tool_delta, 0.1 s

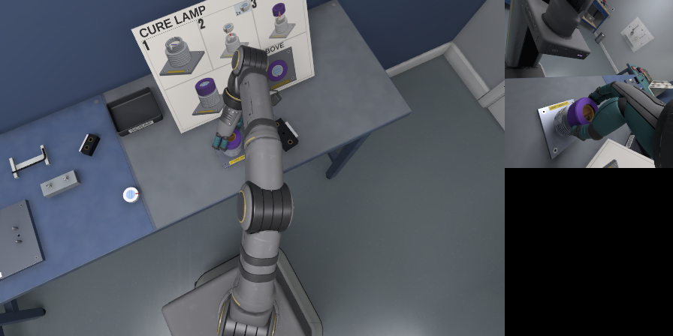R -60 828 333, 0 100 1, -58 0 -82, 46, tips 13 10 104, 18 69 105, 3 69 105. Base. Camera 904, 0 96 29, 100 0 0

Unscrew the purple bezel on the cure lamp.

R500500500499500499485t500515498i499491499m500495499 B500500500
